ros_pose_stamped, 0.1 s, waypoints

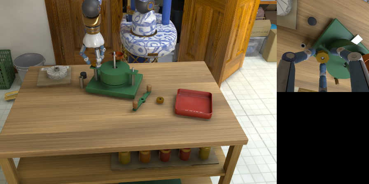R 492 -265 122, 0 -1 -100, 16 99 -1, 44, tips 0 -30 146, 26 15 146, -26 15 147. Base. Camera 1601 -176 761, -80 8 -59, 8 100 2
pose: {position: {x: 0.4923, y: -0.2649, z: 0.1223}, orientation: {x: -0.081, y: -0.997, z: 0.003, w: 0.002}}
gripper: {position: 0.0440}
thumb: {thumb_x: 0.0000, thumb_y: -0.0295, thumb_z: 0.1461}
index: {index_x: 0.0260, index_y: 0.0151, index_z: 0.1464}
middle: {middle_x: -0.0263, middle_y: 0.0151, middle_z: 0.1465}
base: {forward: 0.0000, left: 0.0000, turn_left: 0.000}

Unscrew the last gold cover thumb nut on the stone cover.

pose: {position: {x: 0.4924, y: -0.2656, z: 0.1220}, orientation: {x: -0.230, y: -0.973, z: 0.002, w: 0.003}}
thumb: {thumb_x: 0.0000, thumb_y: -0.0297, thumb_z: 0.1462}
index: {index_x: 0.0263, index_y: 0.0153, index_z: 0.1465}
middle: {middle_x: -0.0268, middle_y: 0.0154, middle_z: 0.1465}
base: {forward: 0.0003, left: 0.0000, turn_left: 0.001}
